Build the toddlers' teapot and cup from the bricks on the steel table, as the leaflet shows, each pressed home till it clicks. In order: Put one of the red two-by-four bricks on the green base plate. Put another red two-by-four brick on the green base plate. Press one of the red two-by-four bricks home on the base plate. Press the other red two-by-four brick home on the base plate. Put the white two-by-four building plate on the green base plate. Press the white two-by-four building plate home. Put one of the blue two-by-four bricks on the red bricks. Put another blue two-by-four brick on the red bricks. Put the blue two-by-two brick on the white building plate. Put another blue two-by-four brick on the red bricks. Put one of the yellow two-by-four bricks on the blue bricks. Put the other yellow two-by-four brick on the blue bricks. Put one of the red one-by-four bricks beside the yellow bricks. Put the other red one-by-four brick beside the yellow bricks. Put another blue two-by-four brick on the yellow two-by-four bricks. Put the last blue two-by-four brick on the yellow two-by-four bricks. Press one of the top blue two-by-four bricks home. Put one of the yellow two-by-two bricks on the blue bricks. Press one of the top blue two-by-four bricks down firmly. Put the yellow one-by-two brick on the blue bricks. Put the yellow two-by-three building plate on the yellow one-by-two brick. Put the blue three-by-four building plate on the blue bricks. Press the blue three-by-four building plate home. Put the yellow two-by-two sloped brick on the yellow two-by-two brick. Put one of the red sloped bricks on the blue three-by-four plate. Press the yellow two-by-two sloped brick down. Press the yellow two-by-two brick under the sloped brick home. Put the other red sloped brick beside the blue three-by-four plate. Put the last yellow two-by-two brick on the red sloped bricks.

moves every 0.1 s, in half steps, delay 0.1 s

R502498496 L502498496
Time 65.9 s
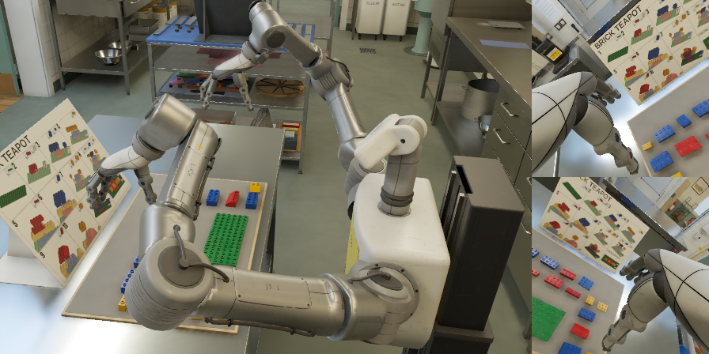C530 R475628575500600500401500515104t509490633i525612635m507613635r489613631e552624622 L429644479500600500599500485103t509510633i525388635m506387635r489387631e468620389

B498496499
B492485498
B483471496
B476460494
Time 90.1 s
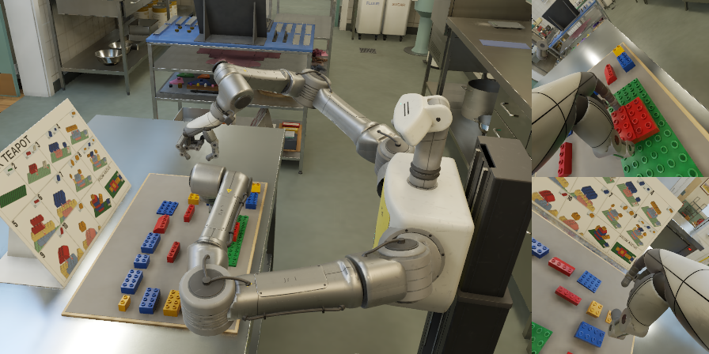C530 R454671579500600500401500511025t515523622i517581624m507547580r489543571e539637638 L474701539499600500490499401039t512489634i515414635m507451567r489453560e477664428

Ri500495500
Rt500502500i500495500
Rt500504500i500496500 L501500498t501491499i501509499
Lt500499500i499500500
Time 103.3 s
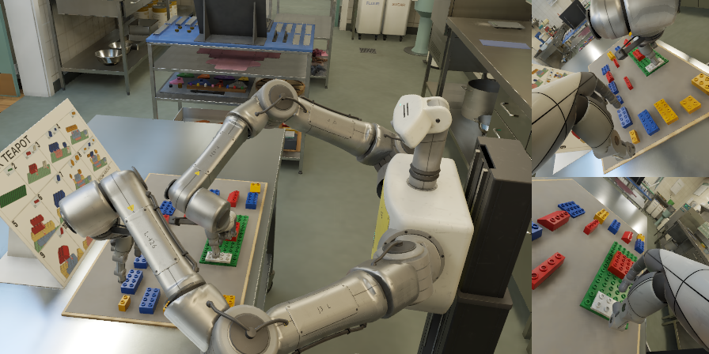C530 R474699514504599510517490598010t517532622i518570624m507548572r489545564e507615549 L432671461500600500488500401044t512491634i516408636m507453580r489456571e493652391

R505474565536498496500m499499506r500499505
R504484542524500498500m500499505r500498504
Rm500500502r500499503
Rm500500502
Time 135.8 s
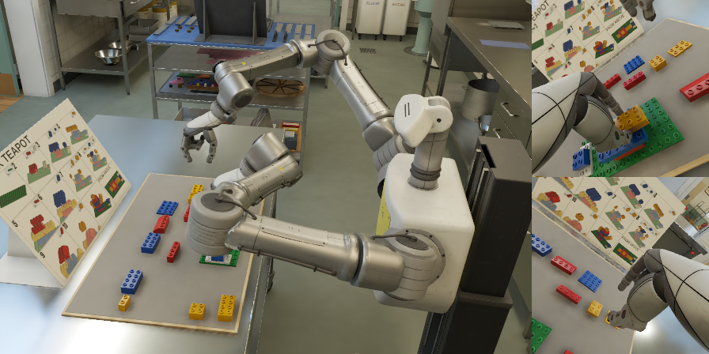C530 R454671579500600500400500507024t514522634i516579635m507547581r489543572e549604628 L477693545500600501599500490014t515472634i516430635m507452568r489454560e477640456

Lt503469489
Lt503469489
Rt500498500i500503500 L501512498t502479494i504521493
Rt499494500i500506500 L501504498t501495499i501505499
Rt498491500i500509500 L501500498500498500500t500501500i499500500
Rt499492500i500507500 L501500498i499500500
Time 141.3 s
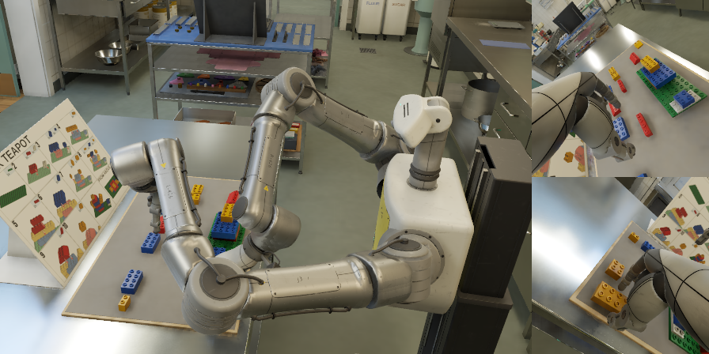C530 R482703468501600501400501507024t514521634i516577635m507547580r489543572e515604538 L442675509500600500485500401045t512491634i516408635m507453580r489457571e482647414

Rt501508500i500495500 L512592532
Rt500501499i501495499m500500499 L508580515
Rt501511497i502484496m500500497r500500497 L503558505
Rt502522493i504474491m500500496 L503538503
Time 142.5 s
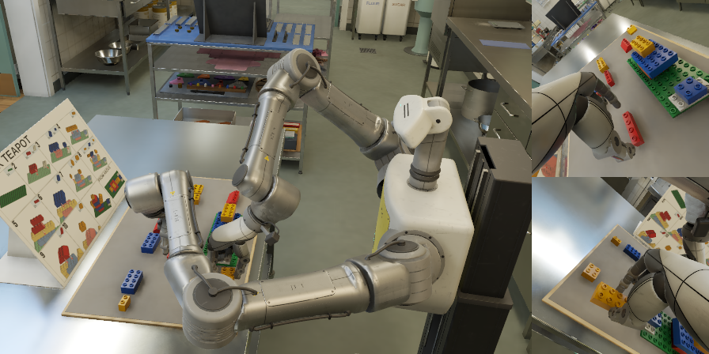C530 R480689480500600500400500508014t515528634i519569635m507547571r489544563e519596550 L444697515500600500485500401045t512491634i516408635m507453580r489457571e480658416

R490492626t505515496i500485495
R492496625t505512497i501488497m500501498r500501499
R493500627502502500500t505510498i501490498m500501499r500501499e522500610
R492498623502504500500t505513497i501488497e529502604
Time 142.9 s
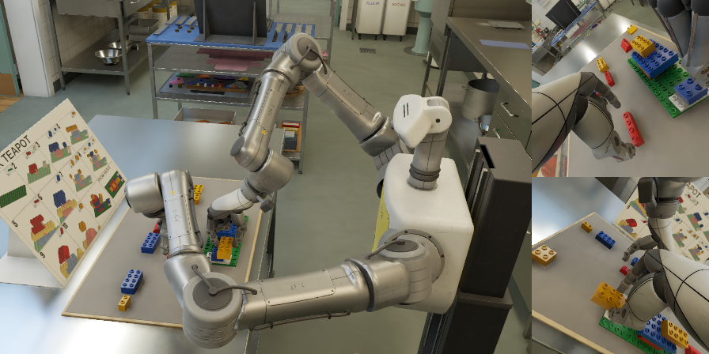C530 R478688506500600500400500509015t515527634i516570635m507548568r489546560e522593574 L444697516500600500485500401045t512491634i516408635m507453580r489457571e480658416

R493498611t505514497i502486496e530506594
R497500591t505516496i502484495
R497506564500502500500t505516497
R499512539t505516497
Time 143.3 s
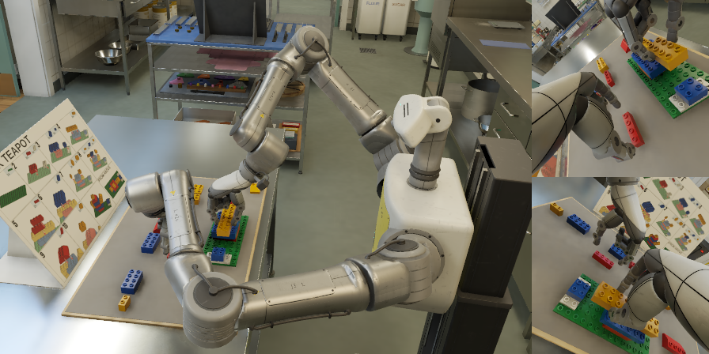C530 R476688528500600500401500511015t515528633i516570636m507548567r489546560e528594594 L444697516500600500485500401045t512491634i516408635m507453580r489457571e480658416

R500510516t505516496i502483495
R501504504502500500500t505515496i502484495
Rt505514497i502485496
Rt505513497i502486496
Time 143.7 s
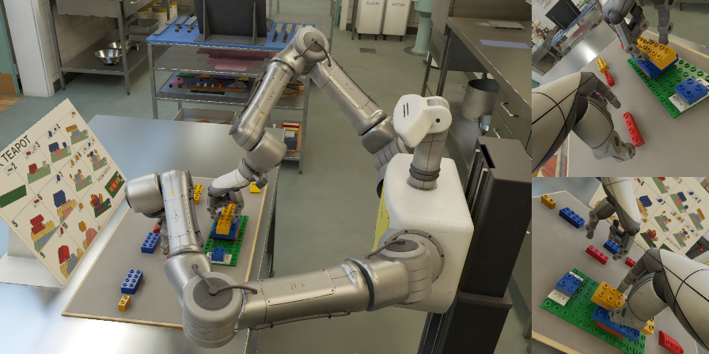C530 R476690531500600500401500511015t515528634i516570636m507548567r489546560e529595598 L444697516500600500485500401045t512491634i516408635m507453580r489457571e480658416

Rt505513497
Rt505512497
Rt505512497
Rt505512497
R504498499t505514497
Rt505515497i502485496
R502498500t505516497i502484496
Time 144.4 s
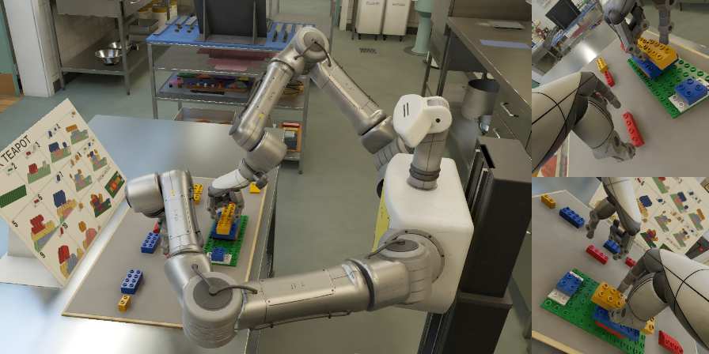C530 R476690531500600500401500511015t515528634i516570636m507548567r489546560e529595598 L444697516500600499485500401045t512491634i516408635m507453580r489457571e480658416

Rt505515497
R500500502t505513497i502485496 L502506500
R501502506499502502500t505511497i502487496 L502522500
R502504508499502504500t504508498i501489497 L502532501502500500500
R501504506t504507499i501491498 L502530501
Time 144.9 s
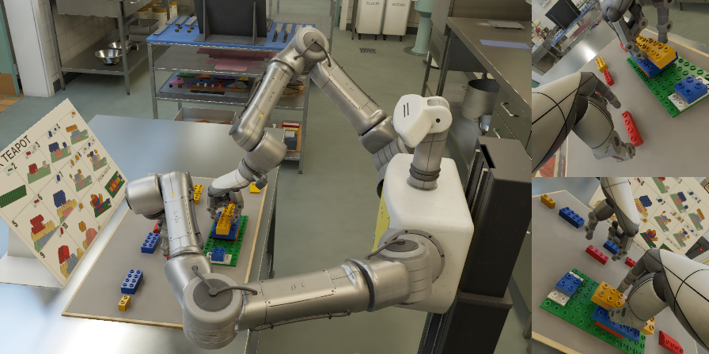C530 R476690531500600500401500512015t515528634i516570636m507548567r489546560e529595598 L444699516500600500485500401045t512491634i516408635m507453580r489457571e480659416

R500504502t504510498i501490497 L502520501
R502504501t505512498i502488497
R502504501t505512498
Rt505513498
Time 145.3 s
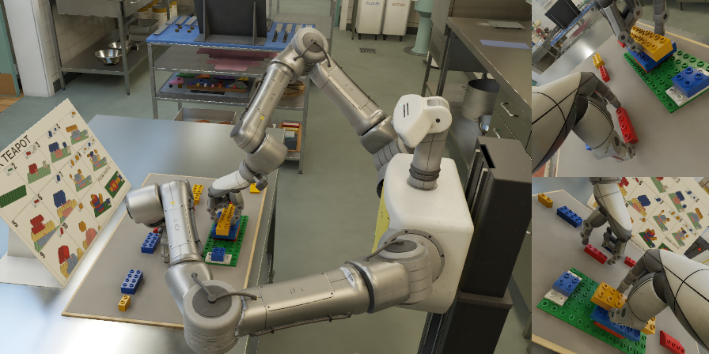C530 R475692532498600500401498512016t515527634i516570636m507548567r489546560e529596598 L444703516501600500485500401045t512491634i516408635m507453580r489457571e480662416

Rt504511498
Rt504510498 L502500500
Rt504509498i501489497
Rt504509498i501490497
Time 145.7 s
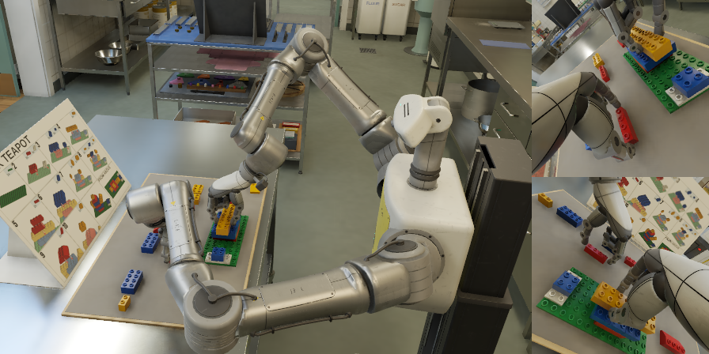C530 R475692532498600500401498512016t515527634i516570636m507548567r489546560e529596598 L444704516500600500485500401045t512491634i516408635m507453580r489457571e480662416

Rt504508498
Rt504510498i501490497 L502498500
Rt505514497i502487496
Rt505517496i502484495
Rt505518496i503483495 L502498500
Rt505518496i503482495
Rt505522494i503478493r500500501 Lt500499500i500502500
R502506500t506531490i505470488 Lt501496500i500505500
R502514500t506531489i506469487
R502518501 Lt501496500i500504500
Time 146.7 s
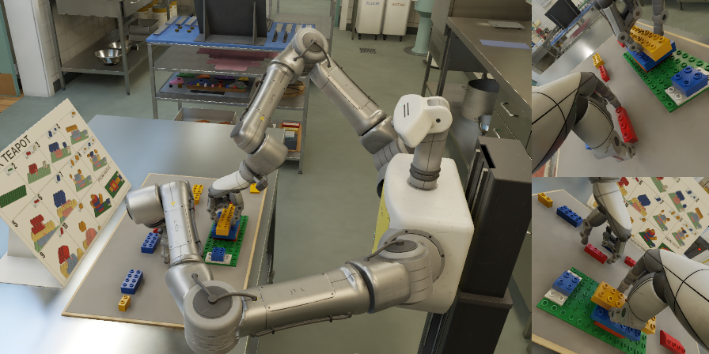C530 R475692532498600500401498512015t515528634i516569636m507548568r489546561e528596598 L444703516500600500485500401042t512490634i516410635m507453580r489457571e480662416

R502520501i505469487 Lt500495501i500505500
R502518501 Lt501483499i502518498m500500497r500499497
Rt503529490r500500499 Lt502471496i503529495r500500497
Rt503528491 Lt502469494i503531493m500500496r500500497
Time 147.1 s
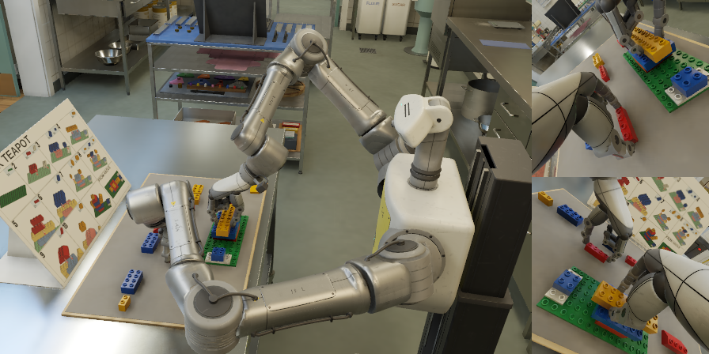C530 R476693532498600500401498512014t515529634i516569635m507548568r489546561e528596598 L444703516500600500485500401038t512488634i516413636m507453579r489456571e480663416

Rt502527491i505470488 Lt502470494i502529493m500500497r500500497
Rt502521494i504477492 Lt501474496i502526495m500500497r500500497
R502506501500500500500t500507499i500492498 Lt501476496i502524496m500500497r500500497
R502500500t500499500i499500500 Lt501479497i502521497m500500497r500499497
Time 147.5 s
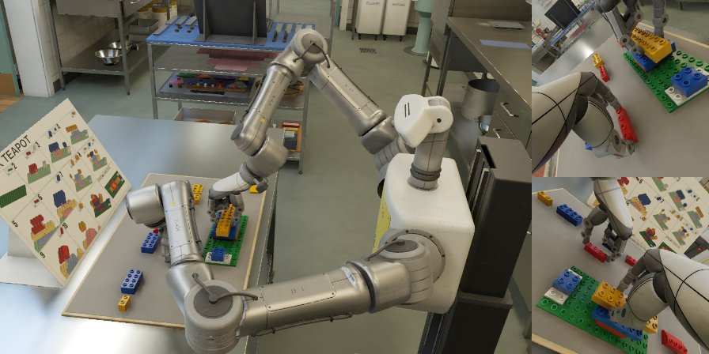C530 R476693532498600500401498513014t515528634i518570636m507548568r489546560e528596598 L444703516500600500485500401037t512487634i516414635m507453575r489456566e480663416

R502500500i499500500 Lt501481497i502519497m500500497r500499497
Ri500501500 Lt501483498i502517498m500500497r500499497
R502498501t500500499 Lt501484498i502516498m500500497
R502490501t500498500i500502500 Lt500484498m500499497r500499498
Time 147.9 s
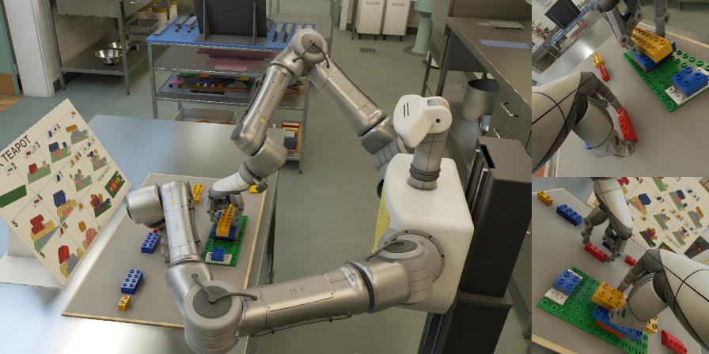C530 R475693532498600500401498513018t515526634i516572636m507548568r489546560e528596598 L444704516500600500485500401038t512487634i517413635m507453571r489455562e480662416

R503468503t499494500i500508499m500499503r500499503e515486505 Lt501484499
R502442510m500499506r500499506 L504494501t501483499r500498499
R501420531t500498501i500504500m500500506r500499507 L507470503t501483498
R499416556500502500500t500501500m500500507r500499506 L515444511500498500500t501482498i501517498
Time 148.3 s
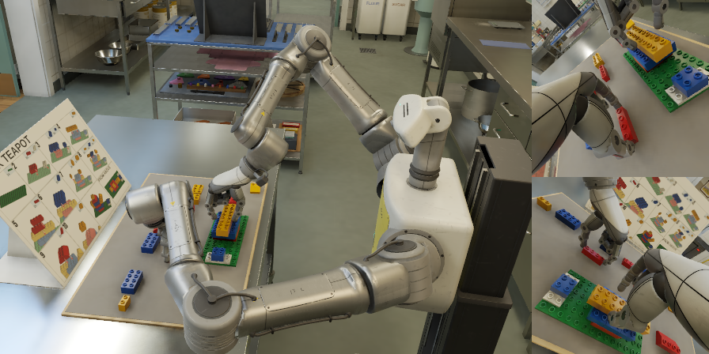C530 R475687533498600500401498512025t514521634i516578635m507547571r489545563e532593600 L444703516500600500485500401039t512488634i517413636m507452568r489454560e480662416

R497430583t500502500m500500506r500499505 L536430533500496500500t501481497i501518497
R495450602m500499505e562516580 L557432552t501481497e494458526
R492472613500500498500m500500502r500499502e560526580 L576454569500498500500t501481498
R492486615m500500501e557534575 L583478575500496500500t501482498
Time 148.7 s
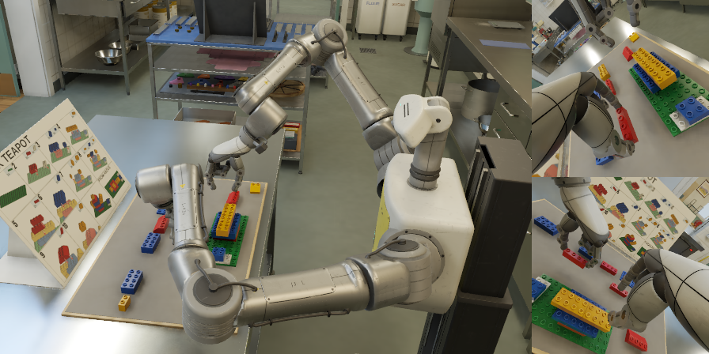C530 R474673548498600500401498513024t514522634i516579636m507547579r489544570e545593615 L450691521500600500487500401038t512488634i517414635m507452568r489453560e479655418

R492496615501502498500e553540570 L580494570t501483499i501517498
R493500611e549540560 L569498558500498500500t501483498i501516498
R494500596e540534548 L548506540t501483498
R495498575e531526536 L530512524t501482498
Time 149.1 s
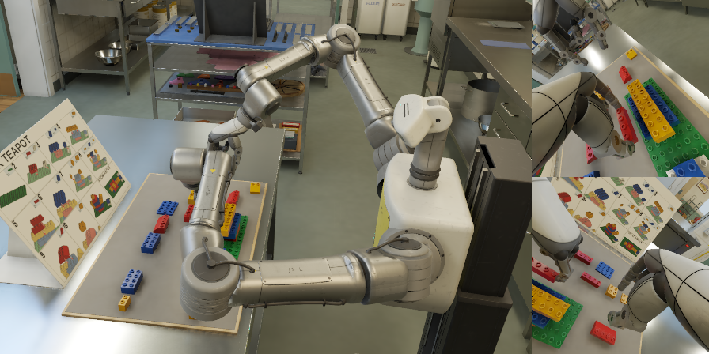C530 R472671573499600500401499514024t514522634i516579636m507547580r489543571e557601630 L466688536500600499489500401039t512488634i517414635m507452568r489453560e477651426

R496498554e520520522 L514510509t501482498i501517498
R498498535 Lt501482498
R500498516 Lt501482498
R501498504 Lt501482498
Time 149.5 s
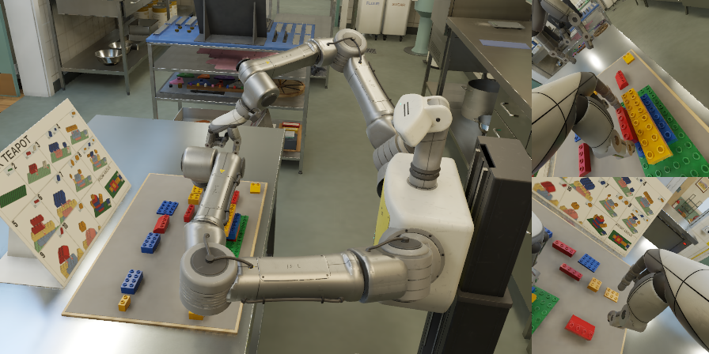C530 R471671586499600500401499514024t514522634i516579636m507547580r489543571e564605636 L470690540500600500490500401039t512488634i517413635m507452568r489453560e477652429

Lt501482498
Lt501482498
Lt501482498
Lt502482498
R503498495 L501500496t502482498
Lt502482498
Lt502482498
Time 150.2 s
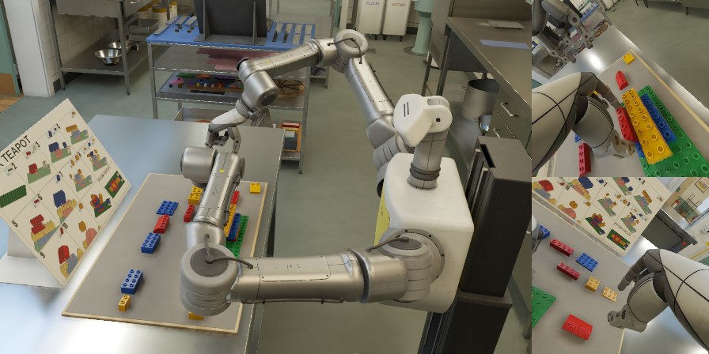C530 R471671587499600500401499514024t514522634i516579636m507547580r489543571e564605637 L470690539500600500489500401039t512488634i517413635m507452568r489453560e477652429

R501498496 Lt502482498
Lt502482498
Lt502482498
L503498497500498502500t502482498
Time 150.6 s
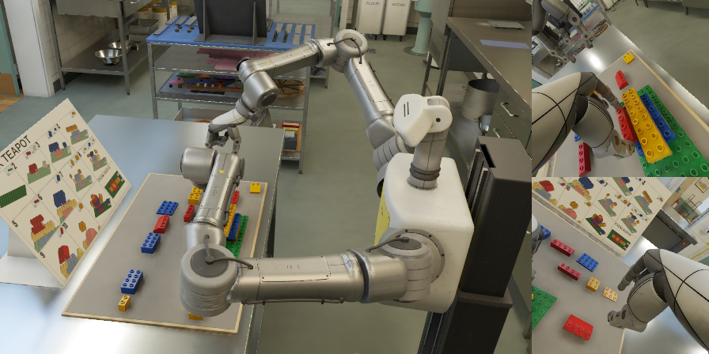C530 R471671586499600500401499514024t514522634i516579636m507547580r489543571e564605637 L470690539500600500489500401039t512488634i517413635m507452568r489453560e477652429

L507500496t502482498
L507502496503500503500t502482498
L506502499t502482498
L504502499t502482498
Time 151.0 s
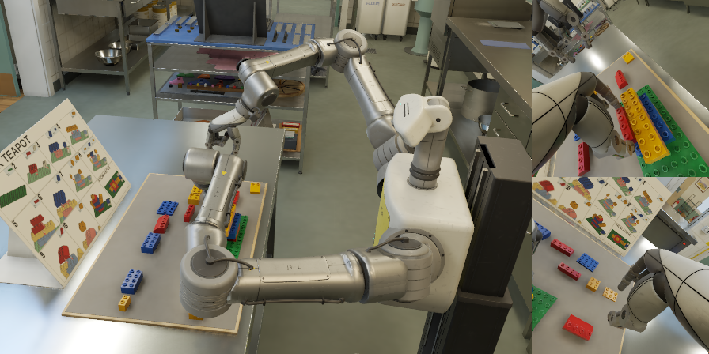C530 R471671586499600500401499514024t514522634i516579636m507547580r489543571e564605636 L470691539499600501490500400039t512488634i517413635m507452568r489453560e477653428

L501504498t502482498
L501504498t502482498
Lt502482498
Lt502482498i501517498
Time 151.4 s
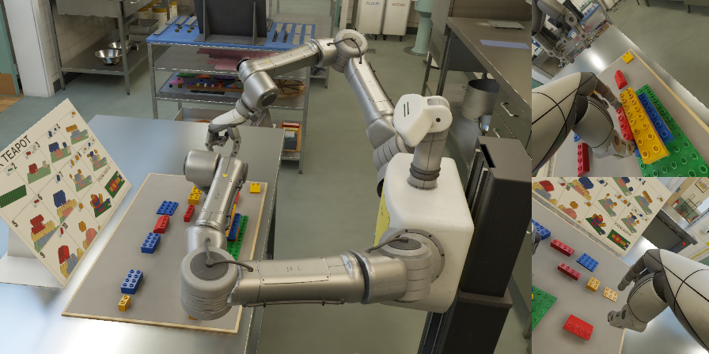C530 R471671586499600500401499514024t514522634i516579636m507547580r489543571e564605637 L471692539498600501490501401038t512488634i517413635m507452568r489453560e477653427

Lt502482498
Lt502482498
L501502498t503474496i502524495r500501500
L501508498t503471495i502528494
L501512498t503470495i502529494
L501514498t503470495
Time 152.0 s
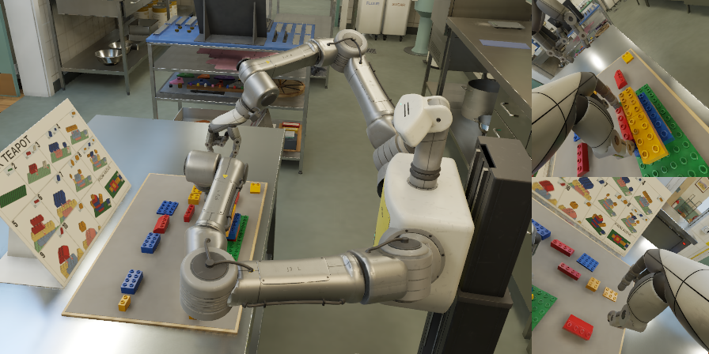C530 R471671586499600500401499514024t514522634i516579636m507547580r489543571e564605636 L471692539498600501490501401038t512487634i516414635m507452568r489454560e477654427

L501514498t503471495i503527495
Lt503472495i503526495
Lt503472495
Lt503473496
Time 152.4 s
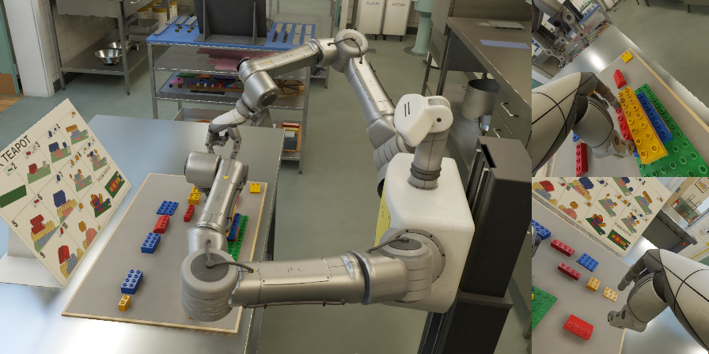C530 R471671586499600500401499514024t514522634i516579636m507547580r489543571e564605636 L471693539498600501490501401038t512487634i516414635m507452568r489454560e477654427

Lt503473496i503525496
L501506498t501486499i501513499
L501500498500498500500t500499500i499500500
L501498498t500501500i499500500
Li500499500
L501498498t500501500
L501496498
L498480500t499504500i500496500m500500501r500500501
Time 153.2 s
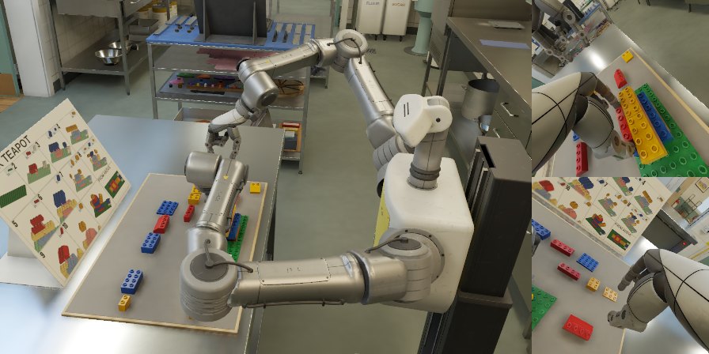C530 R471671586499600500401499514024t514522634i516579636m507547580r489543571e564605636 L471693539498600501491501400042t512490634i516411635m507452568r489454560e477654427

L494454508500502500500t499507500i500489500m500501506r500502505
L475442526t498510500i500487500r500501506
L447448554t498511500i500489500m500500507r500501506
L425472575500502498500t499507500i500494500m500500506r500501506
